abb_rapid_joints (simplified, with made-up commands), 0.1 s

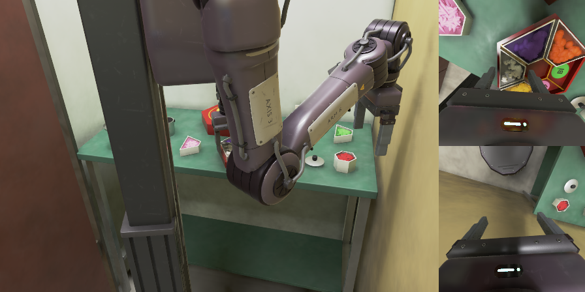R joints 5 -6 -37 108 -4 -115 41, 375 24 249, 0 0 -100, 0 100 0, 110. L joints 20 87 -106 116 -5 -29 14, 95 370 48, 0 0 -100, 98 18 0, 72. Torso joints 918. Base. Camera 37 -652 642, 2 87 -50, 100 -5 -5
T_ROB_R: MoveAbsJ [4.6,-5.6,-37.4,108.2,-3.8,-115.2,41.2], v10, fine, tool0;
T_ROB_R: g_MoveTo 110.0;
T_ROB_L: MoveAbsJ [20.1,86.7,-105.7,115.6,-5.1,-28.8,13.7], v10, fine, tool0;
T_ROB_L: g_MoveTo 72.1;
Set_torso [917.6];
Set_base [0.0,0.0,0.0];

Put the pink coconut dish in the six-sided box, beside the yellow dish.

T_ROB_L: MoveAbsJ [19.5,91.5,-105.8,119.9,-4.0,-28.7,10.0], v200, fine, tool0;
Set_base [-0.1,0.1,0.0];
